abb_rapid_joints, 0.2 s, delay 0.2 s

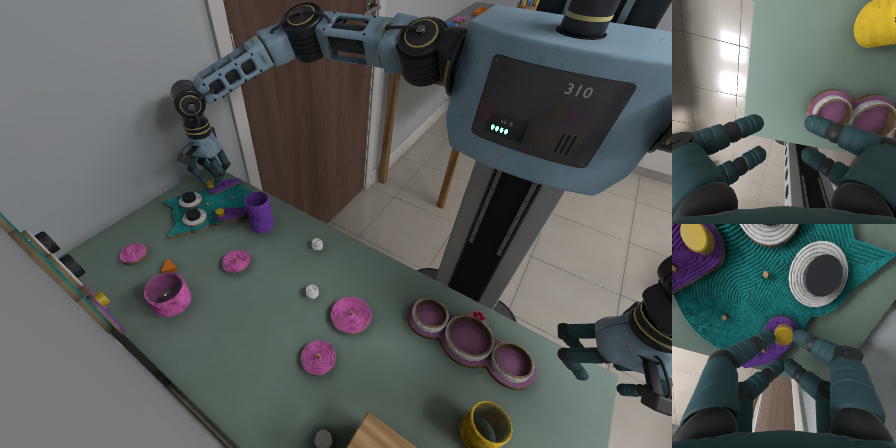R joints 56 91 -80 66 -79 69 -138, 335 -666 43, 0 0 -100, 36 -93 0, 16, tips 19 -16 131, 19 17 131, -19 6 130, -19 -6 130. L joints 98 70 -110 134 -97 79 -13, 348 231 102, 0 0 -100, 23 -97 0, 35, tips 18 26 110, 19 -26 110, -19 -25 110, -19 26 110. Torso joints 667. Base. Camera 729 43 618, -56 -42 -72, -60 80 -1
T_ROB_R: MoveAbsJ [56.5,91.2,-79.5,65.9,-79.5,69.2,-138.4], vmax, fine, tool0;
T_ROB_R: g_MoveTo 16.4;
T_ROB_R: Set_thumb [18.7,-16.0,131.0];
T_ROB_R: Set_index [18.6,16.6,130.9];
T_ROB_R: Set_middle [-18.6,6.2,130.1];
T_ROB_R: Set_ring [-18.6,-6.1,130.1];
T_ROB_L: MoveAbsJ [98.4,70.4,-110.1,133.7,-96.6,79.3,-13.3], vmax, fine, tool0;
T_ROB_L: g_MoveTo 35.1;
T_ROB_L: Set_thumb [18.4,25.7,110.3];
T_ROB_L: Set_index [18.6,-25.6,109.9];
T_ROB_L: Set_middle [-18.6,-25.4,110.1];
T_ROB_L: Set_ring [-18.6,25.6,109.9];
Set_torso [666.6];
Set_base [0.0,0.0,0.0];

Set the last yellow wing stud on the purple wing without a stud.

T_ROB_R: MoveAbsJ [55.7,90.5,-80.2,65.3,-78.9,67.8,-138.7], vmax, fine, tool0;
T_ROB_R: g_MoveTo 1.7;
T_ROB_R: Set_thumb [18.7,-11.1,129.3];
T_ROB_R: Set_index [18.6,8.6,128.4];
T_ROB_R: Set_middle [-18.6,0.7,127.6];
T_ROB_R: Set_ring [-18.6,-0.6,127.6];
T_ROB_L: g_MoveTo 34.4;
T_ROB_L: Set_thumb [18.4,25.4,110.0];
T_ROB_L: Set_index [18.6,-26.1,109.8];
T_ROB_L: Set_middle [-18.6,-25.7,110.3];
T_ROB_L: Set_ring [-18.6,25.3,109.6];
Set_base [-0.1,0.1,0.0];
